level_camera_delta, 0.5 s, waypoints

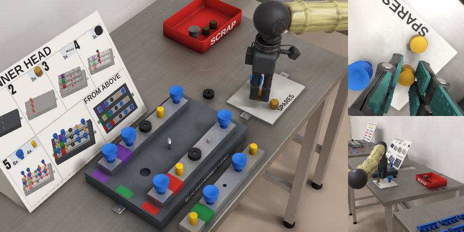R 231 966 1079, 0 100 0, -24 0 -97, 20. Base. Camera 1871, 0 70 71, 100 0 0

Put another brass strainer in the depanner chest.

R460410460500482499490 B500500500
